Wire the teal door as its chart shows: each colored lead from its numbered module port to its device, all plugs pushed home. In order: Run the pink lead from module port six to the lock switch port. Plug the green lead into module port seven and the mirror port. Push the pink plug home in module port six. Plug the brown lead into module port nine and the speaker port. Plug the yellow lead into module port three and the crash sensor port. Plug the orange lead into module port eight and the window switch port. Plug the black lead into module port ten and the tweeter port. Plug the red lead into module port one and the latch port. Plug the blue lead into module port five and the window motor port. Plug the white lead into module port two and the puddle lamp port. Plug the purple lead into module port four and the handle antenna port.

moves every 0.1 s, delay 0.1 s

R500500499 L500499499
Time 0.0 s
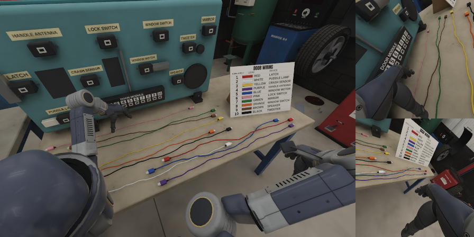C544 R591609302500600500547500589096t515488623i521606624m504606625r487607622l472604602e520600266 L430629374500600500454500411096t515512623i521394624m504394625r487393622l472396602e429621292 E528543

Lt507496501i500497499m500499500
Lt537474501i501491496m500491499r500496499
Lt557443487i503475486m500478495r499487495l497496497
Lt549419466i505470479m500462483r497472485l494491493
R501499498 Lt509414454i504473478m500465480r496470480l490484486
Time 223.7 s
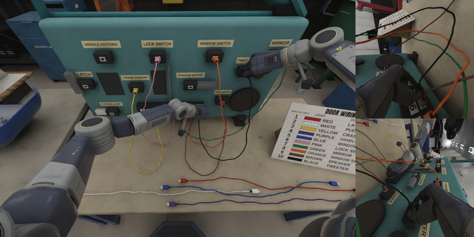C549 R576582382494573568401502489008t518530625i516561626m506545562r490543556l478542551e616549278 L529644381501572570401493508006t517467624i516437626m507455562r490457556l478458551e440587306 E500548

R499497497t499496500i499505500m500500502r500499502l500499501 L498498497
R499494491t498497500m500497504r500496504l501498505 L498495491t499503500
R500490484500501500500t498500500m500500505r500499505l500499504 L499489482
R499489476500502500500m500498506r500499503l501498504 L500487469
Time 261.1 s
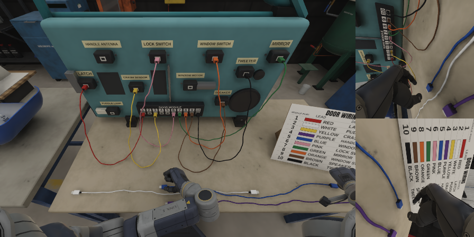C549 R680663299571571500500500600014t515526625i515567625m507543574r490540566l479540559e594619215 L489663297429571499501499400014t515474624i515433625m506456574r490460566l478461559e451634249 E500548

hold
hold
R499498499
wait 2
R499499499
hold
R498502500500502500500 L499503500
R497508502500507500500 L498509500501498500500
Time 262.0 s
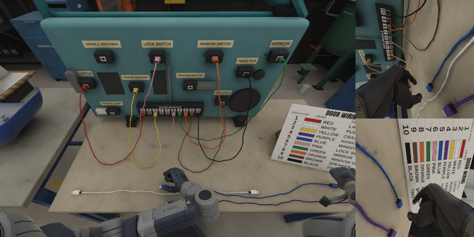C549 R680663298571571500500500600014t515526625i515567625m507543574r490540566l479540559e594619215 L489663297429571499501499400014t515474624i515433625m506456574r490460566l478461559e451634249 E500548

R495514503500511500500 L498515499501497500500
R495518503500511500500 L499518499500497500500
R496519501500508500500 L499519499500498500500
R498516500 L499516499
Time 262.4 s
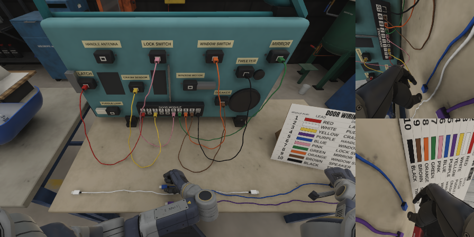C549 R678670300570571490514500599014t515526625i515567625m507543574r490540566l479540559e587625223 L489670297429570496505500400014t515474624i515433625m506456574r490460566l478461559e452634249 E500548

R499510499t499507500i500495500 L499511499t500495500i500503500
R499505499 L499505499
R499501499t500507500i500495500 L499502499t500495500i500503500
Rt500506500i500494500 Lt500496500i500504500
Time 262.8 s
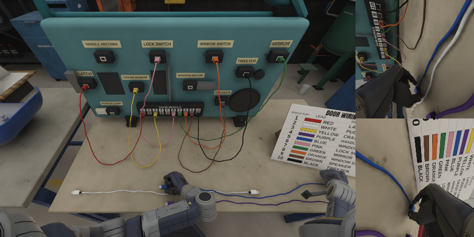C549 R678674300570571489516500599006t515532625i515563626m507543574r490540566l479540559e587626224 L489674297429570496505500400009t515470624i515435625m506456574r490460566l478461559e452634249 E500548

Rt500503499i500497499 Lt500496500
Rt501509497i501491497m500500499r500500498l500500499 Lt500496500i500504500
Rt502515494i503485494m500500497r500500497l500500497 Lt500499500i500501500
Rt502518494i503483494r500500497l501500497 Lt501494498i501506498m500500499r500500499l501500499
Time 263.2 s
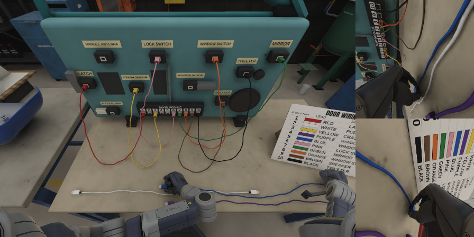C549 R678674299570571489516500599004t515534625i515561625m507543574r490540565l478540558e587626224 L489674297429570496505500400005t515467625i515438626m506456574r490460566l478461559e452634249 E500548

Rt502518494m500500497r500500497 Lt502488496i502511496m500500497r500500497l501500497
R499497499m500500497r500500497l501501498 L499498499t501493498i501506498
R498494499m500500497r500500497l500500498 L500495499m500500497r500500497l501500497
R494490499m500500497r500500497l500500498 L501491500m500500497r500500497
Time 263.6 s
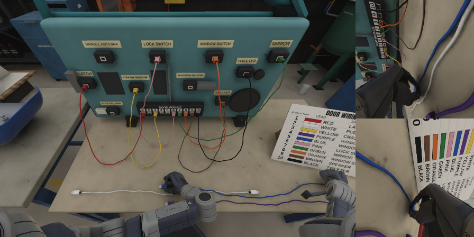C549 R678673299570571489516500599003t515534624i516561625m507544569r490540561l479540555e587626224 L489674297429570496505500400004t515466624i516438625m506456571r490460563l479461557e452634249 E500548

R485486500m500500497r500501497l500500498 L501488501m500500497r500500497l500500498
R475483500e474511502 L501486502
R464480499m500500497r500501498l500501498 L501486502m500500497r500499497l500499498
R455479499 L501487503
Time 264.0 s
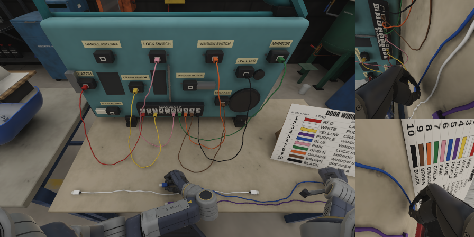C549 R670667300570571489515500599003t515534624i516561625m507544566r490541558l479540553e576630224 L489669298429570496505500400004t515466624i516438625m507456568r491460560l479461554e452634250 E500548

R449480499 L500488504
R448481500500499500500m500501498r499501499l500501499 L500489504m500500497r499499499l500499499
R452481501500498500500e423504550 L500490504e504500499
R455481501500498500500e428493553 L500491504e504501496
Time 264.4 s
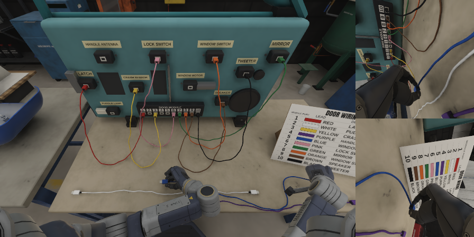C549 R649659300570571491514499599003t515534624i516561625m507544563r490541557l478542551e547635237 L490664300429570496505500400004t515466624i516438625m507456565r490459558l479459553e454633251 E500548

R450484500499496500500r500502499e433483542 L500491503m500499500r500499499l500499499e504500497
R447481500499494500500 L500490503e503500499
R445480501499492501500 L500490503
R445480501499491501500e454477494 L500491504501502499500
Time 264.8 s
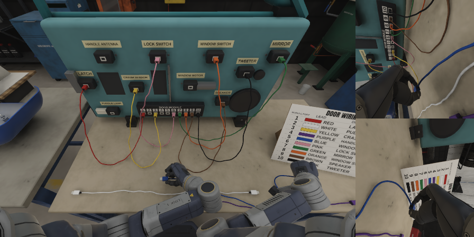C549 R628651300571571495507499600003t515534624i516561625m507545563r490543556l478542551e520626249 L490660301429570496505500400004t515466624i516438625m507455564r490458557l478458552e456633251 E500548

R445480502500490500500e459478481 L500490504501503499500
R445480503500489500500e462476477 L500490504500504500500
R446480503500488500500 L500490504500505501500
R446479503499487500500 L500490505500507500500
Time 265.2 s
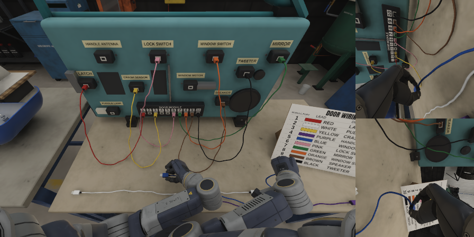C549 R605642302571570506492499600003t515534624i516561625m507545563r490543556l478542551e503615240 L491656304429571500500500400004t515466624i516438625m507455564r490458557l478458552e455633251 E500548

R446479504499486501500e467464480 L500490504500508500500
R446479505500485501500e468458483 L500490504500509500500
R447479505500485500500e469453483 L499490506500510500500
R447479505500485500500e475452479 L499490506500511500500
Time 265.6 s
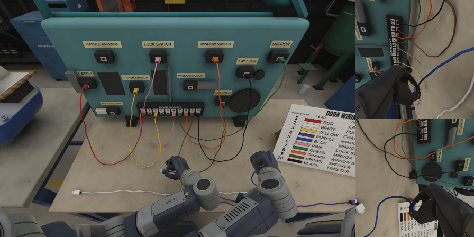C549 R581633304568571521471500596003t515534624i516561625m507545563r490543556l478542551e489597231 L491652307430571509488500401004t515466624i516438625m507455564r490458557l478458552e453634249 E500548

R448478505500484500500e481450479 L499489506501512500500
R450478506500482501500e486455478 L499489507501513500500
R451479507500481501500e490457482 L499490508500513500500
R453480507500481500500e494461483 L499491508500514500500
